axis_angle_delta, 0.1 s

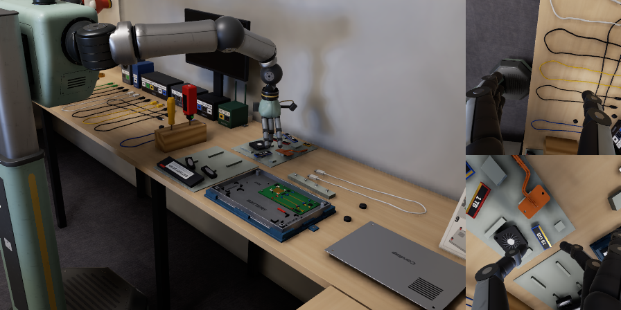R 629 -391 863, 0 0 -100, -65 -76 0, 55, tips 0 -37 144, 23 102 129, 0 35 147, -23 103 129. L 357 377 965, 0 0 -100, 100 0 0, 126, tips 0 76 145, 23 -74 147, 0 -74 147, -23 -74 147. Base. Camera -644 -1365 1532, 68 60 -42, 68 -74 2

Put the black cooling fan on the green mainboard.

right position: 2.8 4.3 -0.3; rotation: 0.00 0.00 1.00 14.5; gripper: 5.5; thumb: 0.0 0.0 0.0; index: 0.0 0.0 0.1; middle: 0.0 0.1 0.0; ring: 0.0 -0.1 0.0
left position: 0.0 0.0 0.0; rotation: -0.44 0.90 0.03 0.1
base: 0.0 0.0 0.0
